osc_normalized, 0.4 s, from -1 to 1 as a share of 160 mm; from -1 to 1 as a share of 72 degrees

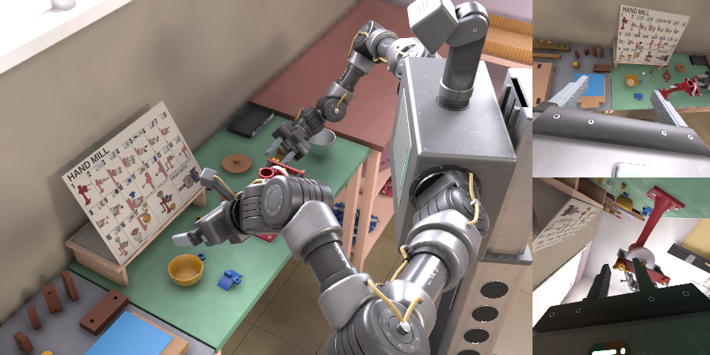R 427 -284 829, 43 91 0, -72 34 -61, 39. L 511 272 1116, 60 -45 -66, -60 -80 0, 110. Base. Camera 318 1047 1908, 8 -75 -65, -99 -10 0

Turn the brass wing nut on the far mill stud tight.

[-0.002, -0.002, 0.003, -0.273, -0.577, 0.000, 0.29, 0.000, 0.000, 0.000, 0.000, 0.000, 0.000, -1.00, 0.000, 0.000, 0.000]
